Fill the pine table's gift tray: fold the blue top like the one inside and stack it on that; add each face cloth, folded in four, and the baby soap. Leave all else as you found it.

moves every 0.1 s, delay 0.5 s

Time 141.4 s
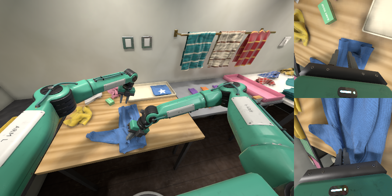C539 R472635323438577483574564519003e595566337 L456620385468594491591533524030e417557316 E488538

L457496475501502494503
L466496477501502494500
L474498478501502494500
L484500479500502495500
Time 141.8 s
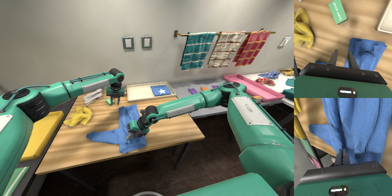C539 R472635323438577483574564520003e595566337 L440618379478597495595523521033e394557309 E488538

L491502477500502497500
L496503473500502498500
L498504469500502498500
L499506466500502498500e484502481
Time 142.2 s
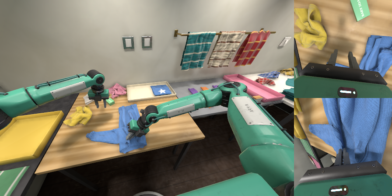C539 R472634323438577483574564520003e596566337 L422616368488599497597512518036e373556295 E488538

L501507465500502499500
L502507465500502499500
L502508465500502498500
R501499499500500501500 L502506469500501498500
